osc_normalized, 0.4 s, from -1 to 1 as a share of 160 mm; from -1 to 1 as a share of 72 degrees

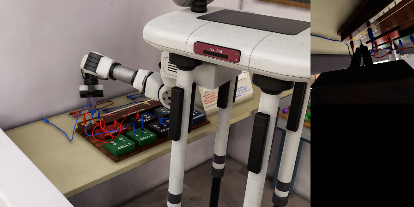R 748 -53 900, -52 50 -70, -70 -71 1, 11. Base. Camera -440 1020 1676, 55 -72 -42, -79 -61 3

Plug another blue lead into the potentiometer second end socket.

[0.002, 0.000, -0.008, 0.000, 0.000, 0.000, 0.99, 0.000, 0.000, 0.000]
